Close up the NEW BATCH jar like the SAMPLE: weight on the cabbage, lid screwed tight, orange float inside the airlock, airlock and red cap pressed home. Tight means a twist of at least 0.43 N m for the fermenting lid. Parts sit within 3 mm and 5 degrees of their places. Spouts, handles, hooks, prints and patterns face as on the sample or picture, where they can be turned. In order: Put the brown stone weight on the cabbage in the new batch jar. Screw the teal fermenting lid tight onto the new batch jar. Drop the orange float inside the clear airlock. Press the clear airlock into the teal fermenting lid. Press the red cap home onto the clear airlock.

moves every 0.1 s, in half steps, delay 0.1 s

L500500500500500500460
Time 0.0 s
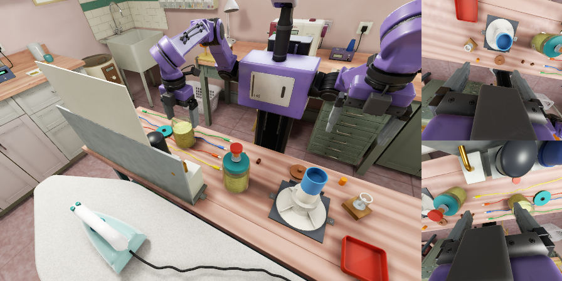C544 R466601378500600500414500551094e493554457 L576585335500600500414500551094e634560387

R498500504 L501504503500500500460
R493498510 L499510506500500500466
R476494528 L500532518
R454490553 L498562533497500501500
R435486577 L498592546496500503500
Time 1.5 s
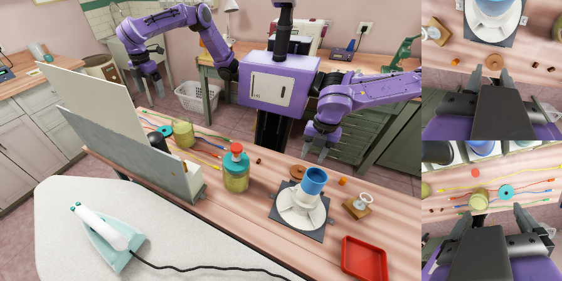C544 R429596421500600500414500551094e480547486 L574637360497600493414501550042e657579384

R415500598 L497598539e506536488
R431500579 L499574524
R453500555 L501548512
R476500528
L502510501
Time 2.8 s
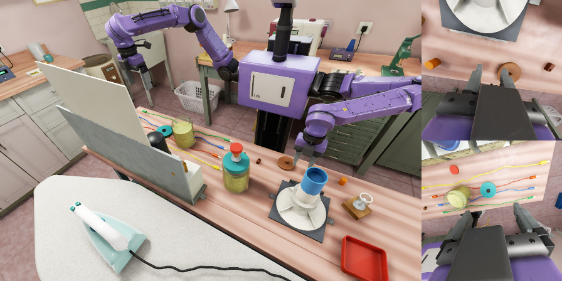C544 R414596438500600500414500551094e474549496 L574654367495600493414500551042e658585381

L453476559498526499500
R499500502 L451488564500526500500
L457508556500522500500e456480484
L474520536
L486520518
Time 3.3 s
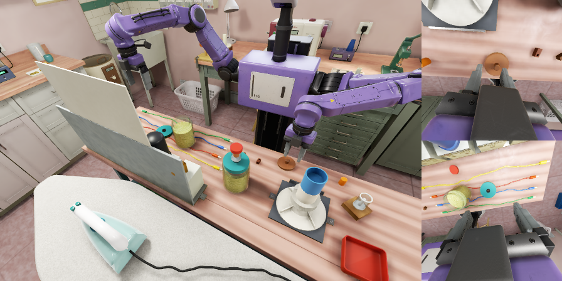C544 R414596438500600500414500551094e474549496 L566651377495600493422501563042e651579380

L495512504
L499506502
hold
hold
L501500498500502500500
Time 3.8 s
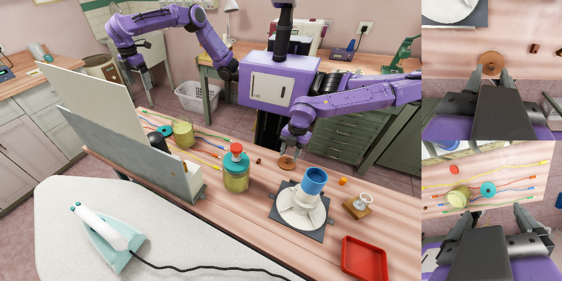C544 R414596438500600500414500551094e474549496 L565654379495600493424500565042e649580378

hold
hold
hold
L500504500
L500512500
L500528500
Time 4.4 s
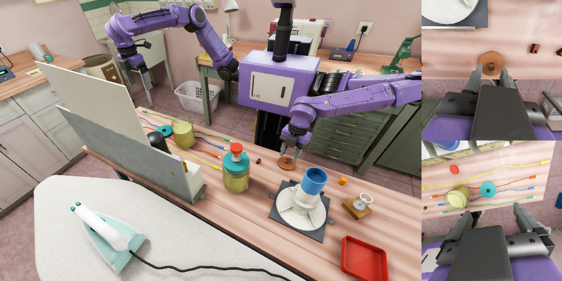C544 R414596438500600500414500551094e474549496 L565655379495600493424500565042e649580378

L500540500500498500500
L500540500
L500528500500500500472
hold
hold
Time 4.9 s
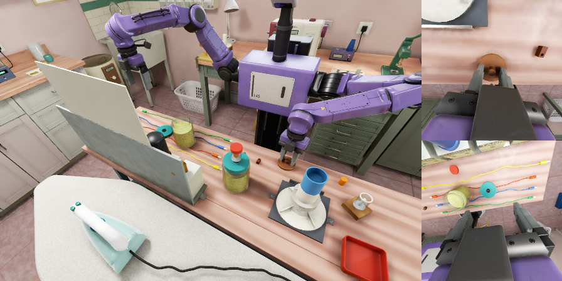C544 R414596438500600500414500551094e474549496 L565661379495600493424500565021e648581377

hold
hold
L500500500500500500495
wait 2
R500504500500498500500 L500496500
R502512501500492500500 L498488499
R505530503500482500500 L489464499
R509550505500470500500 L475440500500504500500e488476505
R512568506500458500500e493502526 L453416503500508500500e468462506
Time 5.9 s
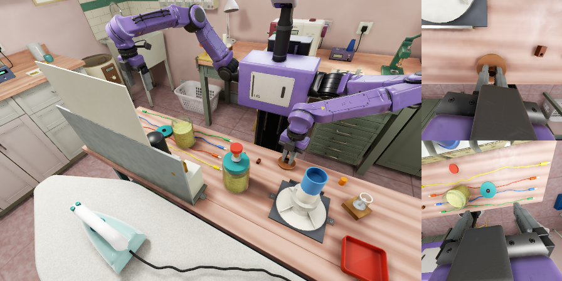C544 R414597438500600500412500548094e474549497 L564659378495600493424500565017e648581377

R514580507500452500500e511492510 L433402503500512500500e448452504
R514584507500450500500e523486494 L417394504500516500500e431444507
R514584507500448500500e523486487 L408390504502518501500e423444509
R514584507500448500500e514492491 L406390503501518503500e421448513
R514584507500448500500e502498501 L406390503501516503500e419454516
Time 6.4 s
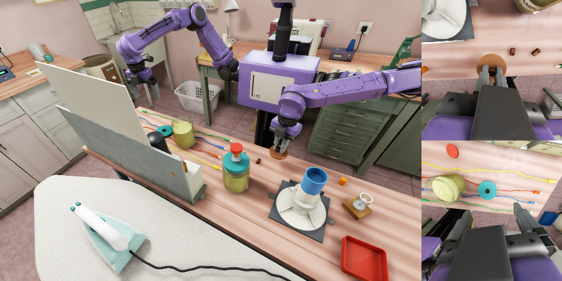C544 R417613439500600500402500518094e475548499 L551641379495600494430501571017e637571378

R514582507500450500500e492504507 L410396505499516502500e421460517
R514574507500456500500e485510512 L419404505500514500500e425466517
R511554506500466500500e485508510 L439428504500512500500
R508534502500478500500 L462454503
L481478501499504502500
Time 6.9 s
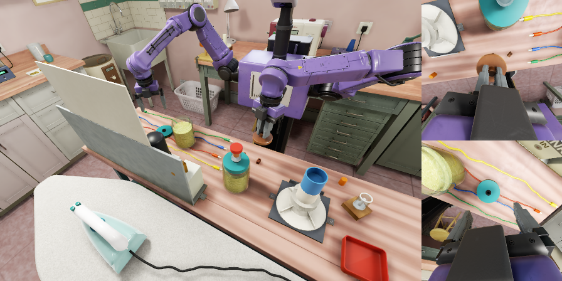C544 R419628441500600500401500485094e474549499 L534620379494600495438500578017e622563381

hold
hold
L500498500
R499500502
hold
